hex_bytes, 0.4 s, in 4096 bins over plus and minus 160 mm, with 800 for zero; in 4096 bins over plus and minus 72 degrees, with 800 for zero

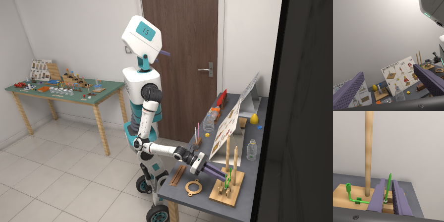R 217 874 871, 83 33 -44, -47 0 -88, 18. L -71 472 1799, 71 10 -69, -70 12 -70, 128. Base. Camera 987, -4 47 88, 100 9 0

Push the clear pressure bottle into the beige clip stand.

89D7D452B800800800DB2800800800800800800000800800800
